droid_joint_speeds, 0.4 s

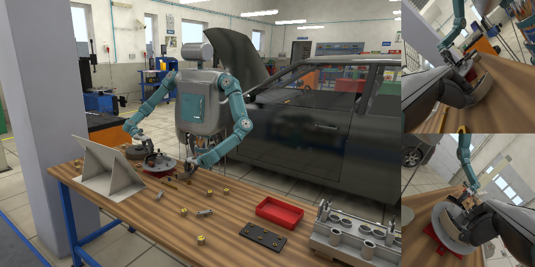R joints 36 30 -46 75 100 -62 -80, 441 -90 106, 0 36 -93, 1 93 36, 18, tips 15 31 125, 24 63 125, 6 63 126. L joints 26 37 -39 67 107 -69 -98, 395 204 39, -2 -35 -94, -3 94 -35, 1, tips 15 -39 125, 23 -55 126, 6 -56 125. Torso joints 420. Base. Camera 1418 1070 715, -75 -58 -31, -61 79 1

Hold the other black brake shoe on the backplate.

[-0.02, -0.07, 0.00, -0.16, 0.00, 0.00, -0.13, 0.92, 0.000, 0.018, 0.000, 0.000, -0.013, 0.000, 0.000, -0.013, 0.000, 0.01, -0.06, 0.00, -0.12, -0.01, -0.01, -0.08, 0.96, -0.005, 0.049, 0.018, 0.004, -0.031, 0.010, 0.002, -0.024, 0.012, 0.000, 0.000, 0.000, 0.000]
